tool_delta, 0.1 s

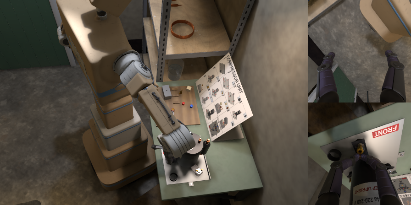R 143 1325 521, 19 98 0, 22 -4 98, 0, tips 0 -7 145, 0 7 146. L -327 1539 1210, 3 100 9, -26 9 -96, 126, tips 0 74 146, 0 -73 147. Base. Camera 2181, 3 84 55, 100 -4 0

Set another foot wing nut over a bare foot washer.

R500500495500500500501t500499500i500501500 L500500500500500500500t500501500i500500500 B500500500
